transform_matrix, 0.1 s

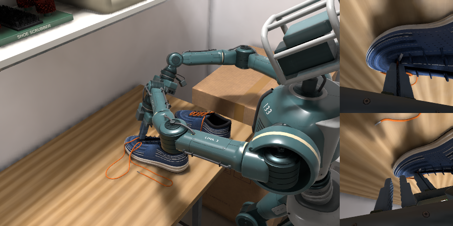R 599 -129 142, 18 58 -80, -90 42 10, 14. L 590 11 88, 22 25 -94, -75 66 0, 3. Base. Camera 24 884 919, 37 -73 -57, -90 -43 -3
right matrix: -0.392 -0.902 0.180 0.599 -0.701 0.420 0.577 -0.129 -0.596 0.100 -0.797 0.142; gripper: 0.014
left matrix: -0.626 -0.748 0.220 0.590 -0.704 0.663 0.253 0.011 -0.336 0.004 -0.942 0.088; gripper: 0.003
base: 0.000 0.000 0.000

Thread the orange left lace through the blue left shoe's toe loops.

right matrix: -0.392 -0.902 0.180 0.599 -0.701 0.420 0.577 -0.130 -0.596 0.100 -0.797 0.142
left matrix: -0.628 -0.747 0.219 0.589 -0.704 0.665 0.250 0.010 -0.332 0.003 -0.943 0.088; gripper: 0.000
